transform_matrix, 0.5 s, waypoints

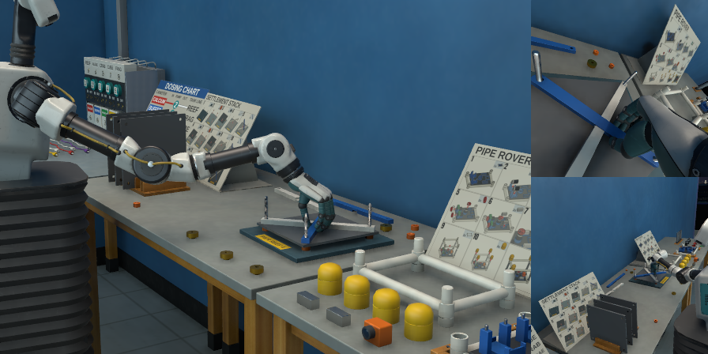R 661 -536 50, 2 4 -100, 81 -59 -1, 16, tips 15 28 125, 21 59 126, 5 59 126, -13 58 122, -27 55 109. Base. Camera -234 -2266 615, 39 89 -22, 92 -40 0
matrix: 0.586 0.810 0.016 0.661 0.809 -0.586 0.039 -0.536 0.041 -0.010 -0.999 0.050; gripper: 0.016; thumb: 0.015 0.028 0.125; index: 0.021 0.059 0.126; middle: 0.005 0.059 0.126; ring: -0.013 0.058 0.122; little: -0.027 0.055 0.109
base: 0.000 0.000 0.000

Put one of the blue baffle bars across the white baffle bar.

matrix: 0.586 0.810 0.017 0.661 0.809 -0.586 0.040 -0.536 0.042 -0.010 -0.999 0.050; gripper: 0.034; thumb: 0.015 0.017 0.124; index: 0.022 0.073 0.125; middle: 0.004 0.072 0.125; ring: -0.013 0.070 0.122; little: -0.028 0.069 0.109
